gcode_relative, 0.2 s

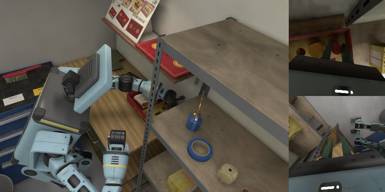R 352 -210 151, 0 0 -100, -100 -8 0, 26. L 765 183 65, 37 4 -93, 14 -99 1, 28. Base. Camera 354 -795 1182, 12 72 -68, 99 -9 9

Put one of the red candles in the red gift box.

T2 G91 G1 X-0.1 Y0.1 Z-5.2 A0.0 B0.0 C0.0 S24.4
